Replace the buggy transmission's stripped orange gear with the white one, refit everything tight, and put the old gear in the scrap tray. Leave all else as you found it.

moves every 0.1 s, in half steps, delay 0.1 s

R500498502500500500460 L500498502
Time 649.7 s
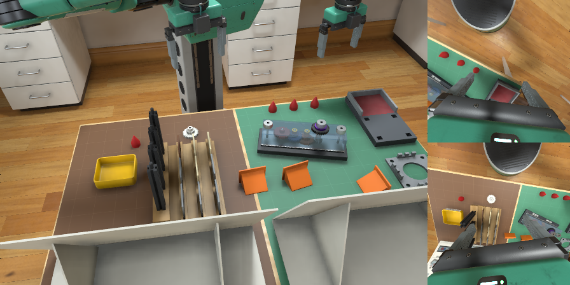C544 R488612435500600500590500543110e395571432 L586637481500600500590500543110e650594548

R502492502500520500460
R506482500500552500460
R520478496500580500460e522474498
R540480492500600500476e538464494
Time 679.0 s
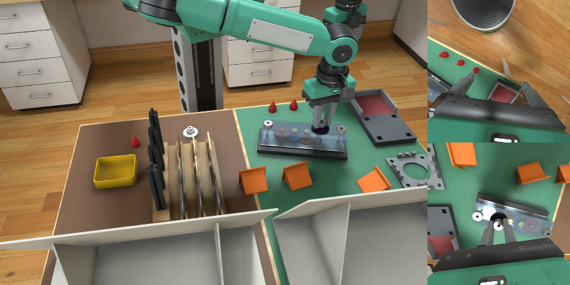C544 R563651418500600500407500463021e473570427 L586637481500600500590500543110e650594548

R496498502500384500500e498520494
R496498502500382500500
R496498502500384500500
R496498502500384500500
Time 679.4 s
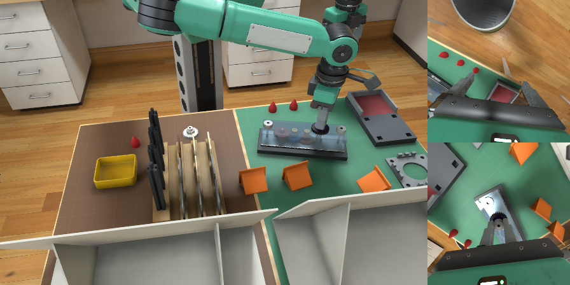C544 R563651418500600499466500406021e472574426 L586637481500600500590500543110e650594548

R496498502500384502500
R496498500500382502500
R496498500500384500500e504514498
R496498500500384500500
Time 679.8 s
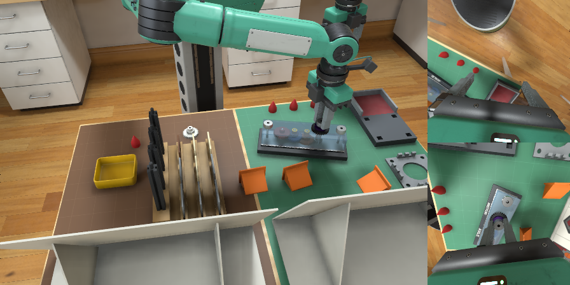C544 R563651418500600500547499412021e471579424 L586637481500600500590500543110e650594548

R498498500500384500500
R498498500500384500500
R498498500500384500500
R498498500500384500500
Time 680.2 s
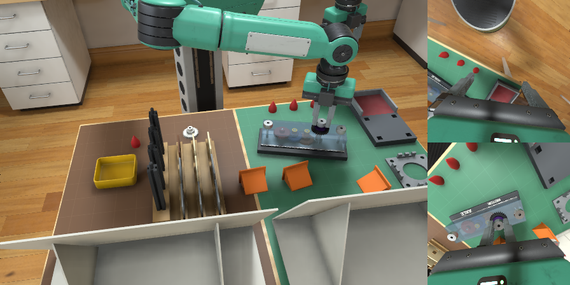C544 R563651418500600500597499476021e470581424 L586636481500600500590500543110e650594548

R498496500500384500500
R498496500500384500500e504506500
R498494500500384500500
R498492500498390500500
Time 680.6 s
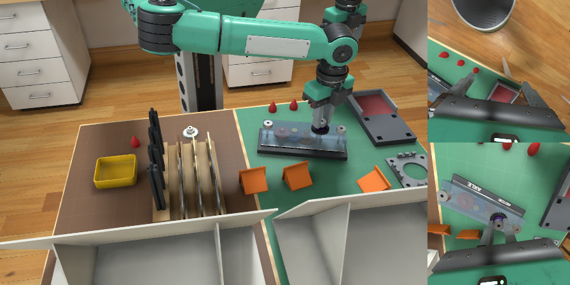C544 R563651418501600500583500555021e470584423 L586636481500600500590500543110e650594548

R498492500498430500500
R498492500500472500500
hold
hold
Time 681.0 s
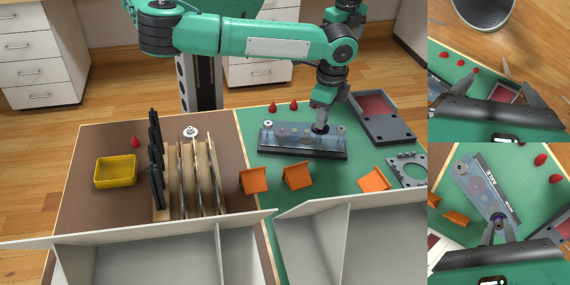C544 R563651418500600500553500585021e470585423 L586637481500600500590500543110e650594548

R498492500498508500527
R498494500498520500500
R498498502500552500500
R498500502500584500500
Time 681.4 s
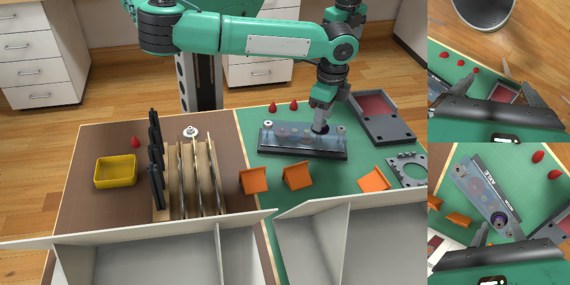C544 R563650418500600499561501579048e470584423 L586636481500600500590500543110e650594548

R498500502500602500500
R498500502500606498500
R496500502500604498500e504490502
R496498500500606500500
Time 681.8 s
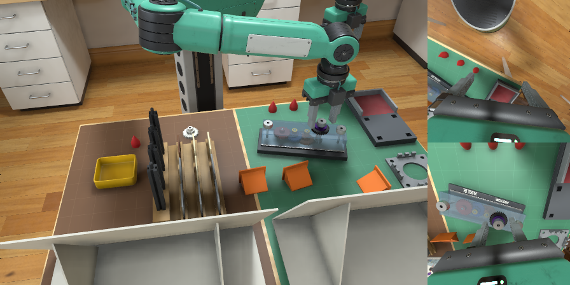C544 R563650418500600500598500519048e470584423 L586637481500600500590500543110e650594548

R498498500500606500500
R498500502500596500460
R498500502500556498460
R498498502500508498460
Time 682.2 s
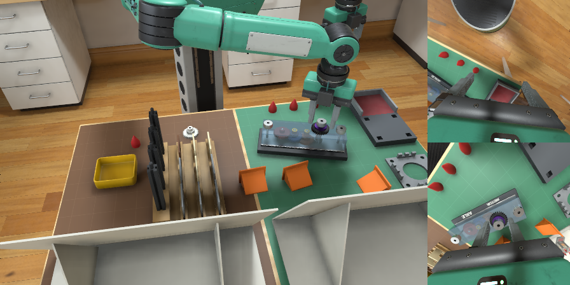C544 R563651418500600500587500451031e471581424 L586637481500600500590500543110e650594548

R498498500500454500478
R498498500500416500500
R498498500500396500500e502508500
R496498500500394500500
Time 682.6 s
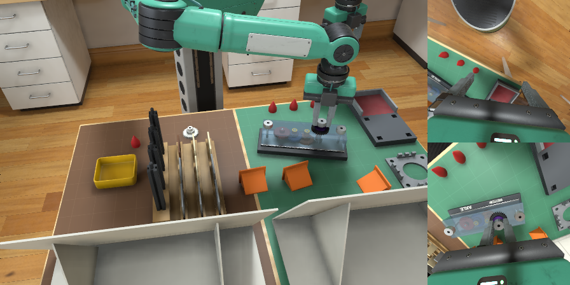C544 R563651418500600500599500487021e471582424 L586637481500600500590500543110e650594548

R498496502500394500500
R498496502500396500500
R498496500500396500500
R498496500500402500500
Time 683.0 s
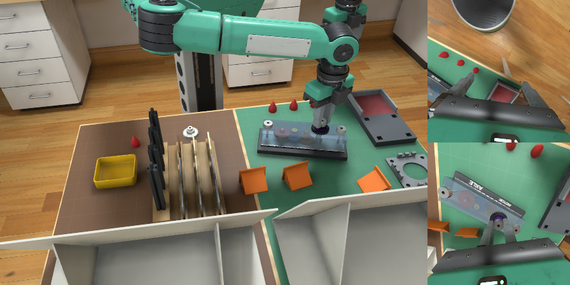C544 R563650418500600500581500559021e470584423 L586637481500600500590500543110e650594548

R498496502500436500500
hold
hold
hold
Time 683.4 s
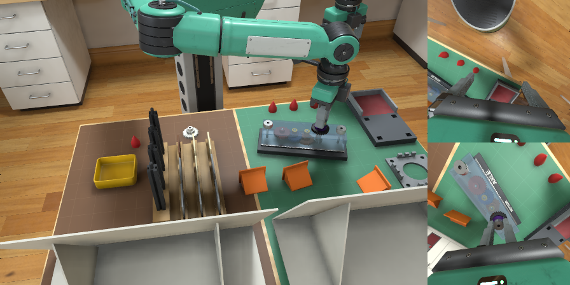C544 R563650418500600500554500584021e470585423 L586637481500600500590500543110e650594548

R498494500
R498488500500504500500
R498482498500532500500
R500480496500564500500e504486504
R506480490500590498500e512482506
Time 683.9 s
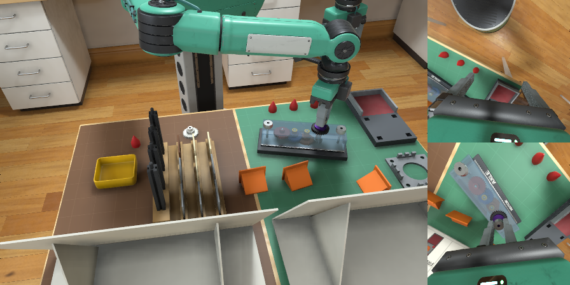C544 R563648418500600500560500580021e470584423 L586637481500600500590500543110e650594548

R512482484500602498500
R516486480500610500500
R516492478500612500500
R516498476498612500500
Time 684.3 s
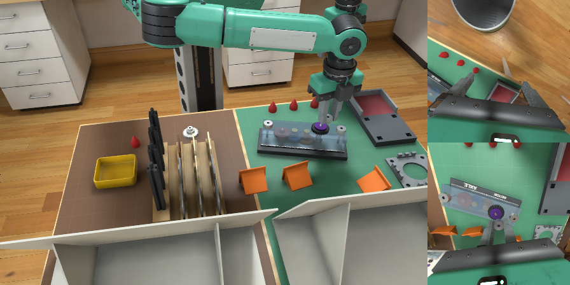C544 R566645415500600500598500521021e473581425 L586637481500600500590500543110e650594548

R516504476498612498500
R516510480498610498500e528504510
R514514480500610498500e528504510
R514516480500612498500e530504512
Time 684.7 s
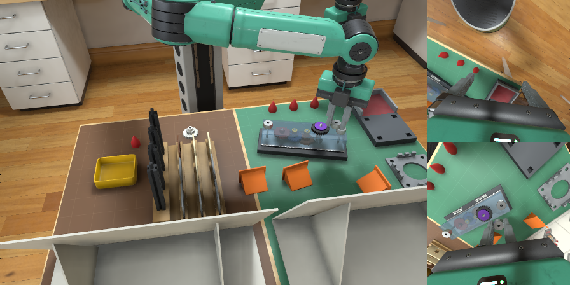C544 R570646410500600500583500444021e478581427 L586637481500600500590500543110e650594548

R514516480500614500500
R514516480498612500500
R514516480498612500500
R512516480498610498500
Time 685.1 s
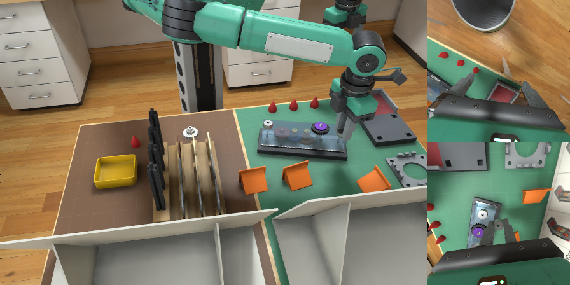C544 R573650405500600500517500401021e484582429 L586637481500600500590500543110e650594548

R512518480500612498500
R512520482500612498500
R512520484498610500500
R508518488498600500500
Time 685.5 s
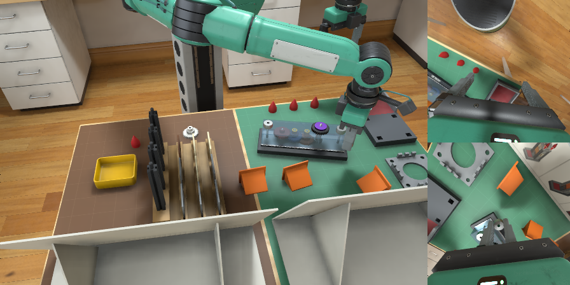C544 R576654401500600500441501419021e489584431 L586637481500600500590500543110e650594548

R504518496500582500500
R498528498500548500500
R496538500500518500500
R498544502
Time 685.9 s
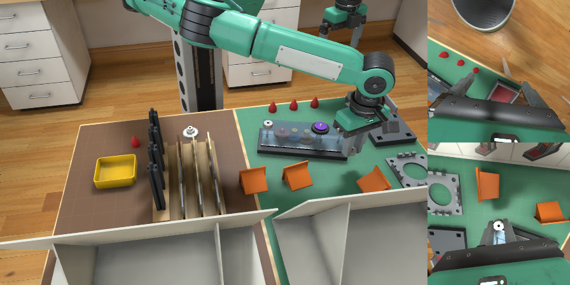C544 R578659399500600500407500464021e492587433 L586637481500600500590500543110e650594548

R498542502
R498536502
R496526502
R496516502
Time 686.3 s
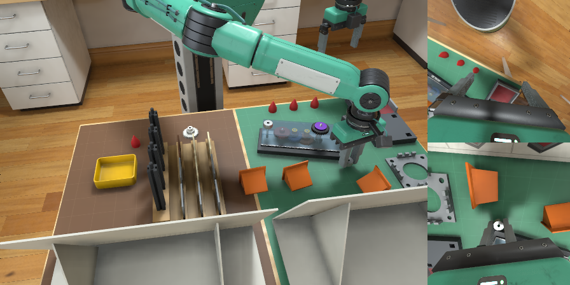C544 R578668399500600500406500465021e493592433 L586637481500600500590500543110e650594548

R496506500
R498500500
hold
hold
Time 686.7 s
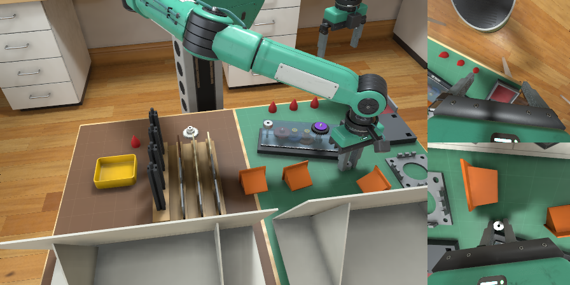C544 R578671399500600500406500465021e493594433 L586637481500600500590500543110e650594548

hold
R496498502500502500517
hold
hold
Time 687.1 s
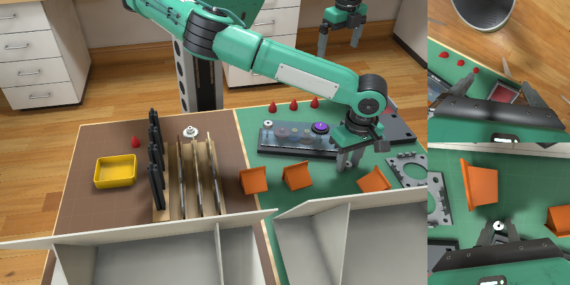C544 R578671399500600500406500466038e493594433 L586637481500600500590500543110e650594548

hold
R496490500
R496480500
R498464502
R498448502
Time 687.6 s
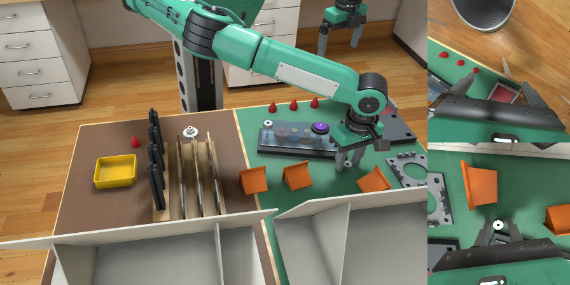C544 R578669399500600500406500466038e493593433 L586637481500600500590500543110e650594548

R498440502e504468504
R498438502
R492442510500486500506
R480450524500464500500
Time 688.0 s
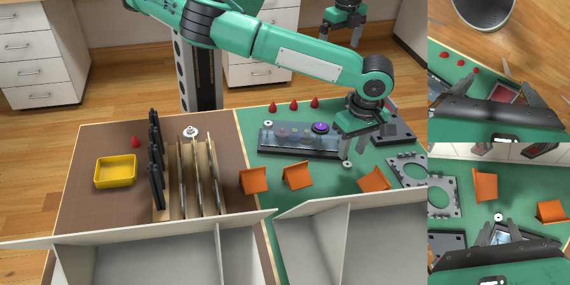C544 R578658399500600500406500466038e492586433 L586636481500600500590500543110e650594548

R462456544500442500500
R444458566500426500500
R440470572500416500500
R446490566502414500500
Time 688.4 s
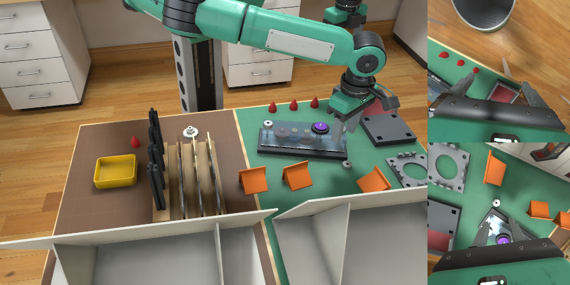C544 R571649407500600499425499434044e481577429 L586637481500600500590500543110e650594548

R462510548502420500500
R478520528502430500500
R488518512502450502500
R494510506502476502500
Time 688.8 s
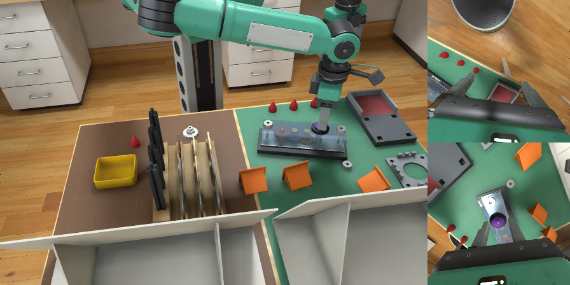C544 R564649417501600499472499404044e472576425 L586637481500600500590500543110e650594548

R498500502500494500500
R498498502
hold
R496502500
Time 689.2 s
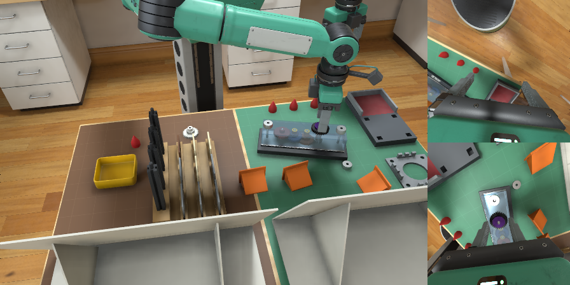C544 R563650418500600500483500401044e472577425 L586637481500600500590500543110e650594548

R498506500
R498508502
R498508502
R498506502
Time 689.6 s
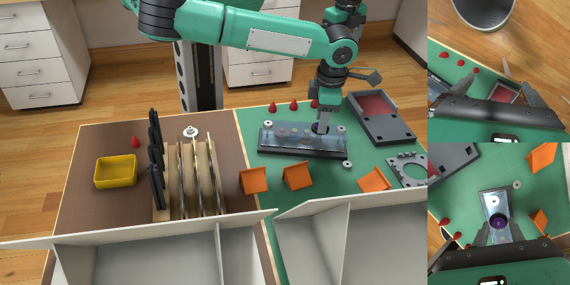C544 R563652418500600500483500402044e472578425 L586637481500600500590500543110e650594548

hold
hold
R498498502500500500460
R498498502500500500460
